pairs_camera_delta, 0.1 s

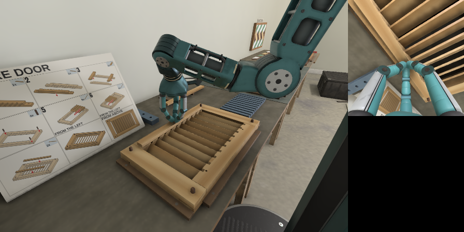R 2 5 606, 2 88 48, -18 47 -86, 0, tips 0 -7 154, 8 4 154, -8 5 154. Base. Camera 357, -2 -88 -48

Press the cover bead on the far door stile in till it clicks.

position x=+0 y=+6 z=+4 grip=+1 thumb thumb_x=+0 thumb_y=+6 thumb_z=-3 index index_x=-7 index_y=-4 index_z=-4 middle middle_x=+6 middle_y=-4 middle_z=-3 | base forward=+0 left=+0 turn_left=+0.0
